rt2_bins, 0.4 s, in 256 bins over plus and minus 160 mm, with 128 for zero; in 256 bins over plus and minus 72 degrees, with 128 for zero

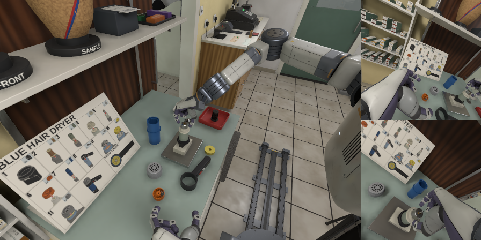R 599 -95 171, 0 1 -100, 100 1 0, 24, tips 15 19 124, 15 74 125, 6 43 74, -10 41 64, -22 40 58. L 449 277 233, 30 -81 -50, -94 -35 0, 52, tips 15 -1 124, 15 -92 125, 6 -43 75, -10 -40 66, -22 -39 59. Base. Camera 364 458 688, 32 -70 -64, -90 -44 3

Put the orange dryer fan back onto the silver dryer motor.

0 127 139 149 127 128 131 155 128 121 128 128 135 128 128 128 128 128 127 129 128 127 129 128 128 128 128 128 128 116 128 128 128 128 128 128 128 128 128 128 128 128 128 128 128 128 128 128
